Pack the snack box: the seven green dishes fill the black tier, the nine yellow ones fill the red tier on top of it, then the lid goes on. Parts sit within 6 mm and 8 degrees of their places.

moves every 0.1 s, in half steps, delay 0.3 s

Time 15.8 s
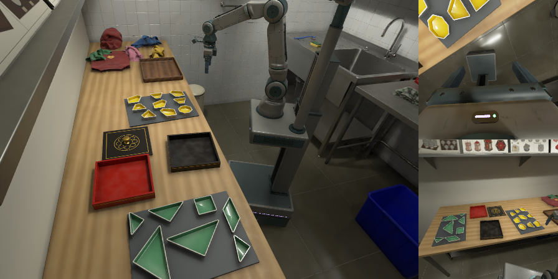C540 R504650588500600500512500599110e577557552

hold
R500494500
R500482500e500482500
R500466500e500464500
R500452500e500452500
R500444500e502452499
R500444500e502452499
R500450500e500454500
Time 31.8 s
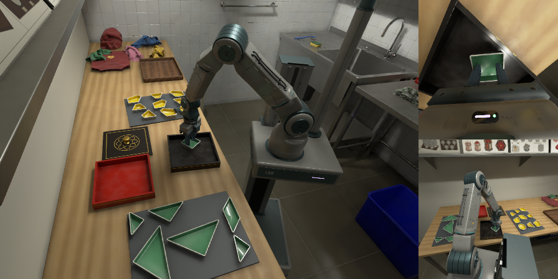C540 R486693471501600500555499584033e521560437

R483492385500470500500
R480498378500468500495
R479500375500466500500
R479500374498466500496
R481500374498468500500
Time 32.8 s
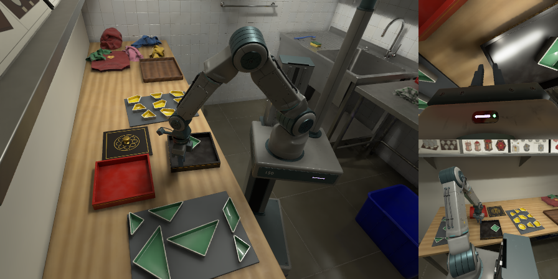C540 R479688421501600501512499599020e529559408

R479506374500466500500e505526446
R481508376500468502500e504530448
R484512389500470502500
R486512404498474500500
R489508436500482500500
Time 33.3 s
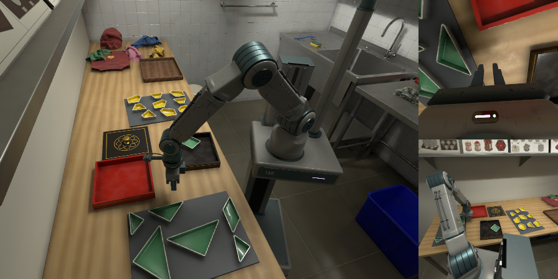C540 R474689389501600501483499599020e531565393

R494504464
R497500485500498502500
hold
hold
R500502502
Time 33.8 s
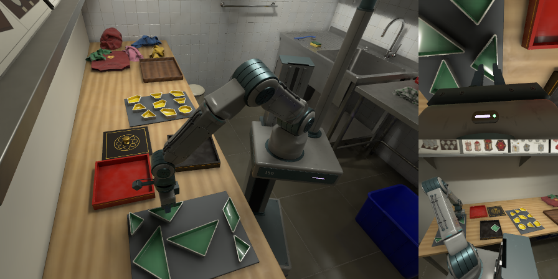C540 R471691371500600501468499595020e531570387

hold
hold
hold
R502512500500498498500
R502526499
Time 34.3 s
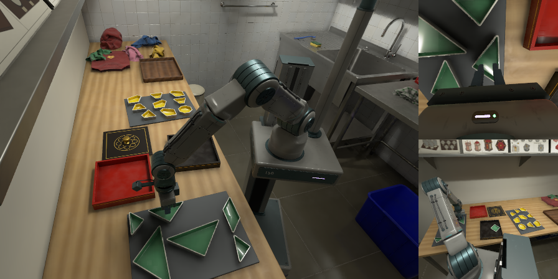C540 R471692371500600500468500595020e531570387

R500536498
R499532498
R500522500
R500510500500500500516
R500504500
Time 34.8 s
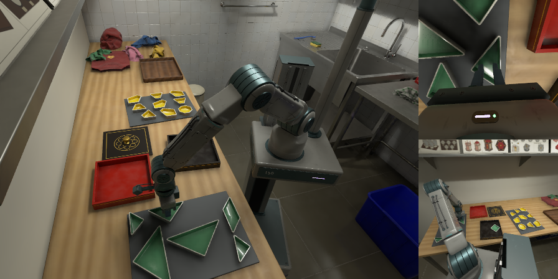C540 R471698371501600501467500594020e528574386

hold
hold
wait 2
R500476502500500500506
R501450504500502500500
R500434510500508500500
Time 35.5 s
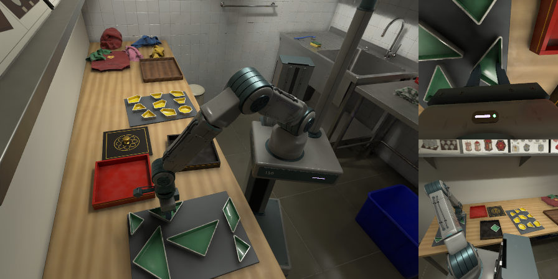C540 R471699371501600501467500594033e528575385

R500442527500518500500
R498458559500542500500
R496472594500564500500
R496484616500580500500
R495494624500588500500
